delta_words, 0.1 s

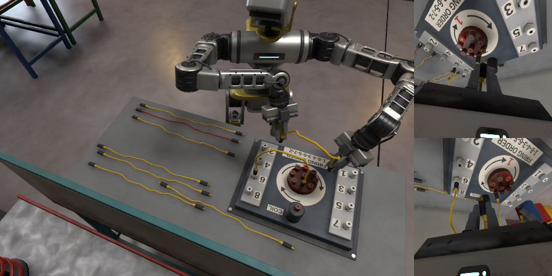R 222 775 568, 11 87 -47, 97 0 23, 15. L 385 809 459, -41 90 -12, 32 2 -95, 15. Base. Camera 1033, -4 80 59, 100 5 0

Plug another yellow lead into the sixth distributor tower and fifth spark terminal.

R right 28 down 24 near 40 tipnear 5 cw 3 tipright 1 close 15 L right 45 down 14 near 40 tipnear 1 ccw 3 tipleft 1 close 15 B500500500
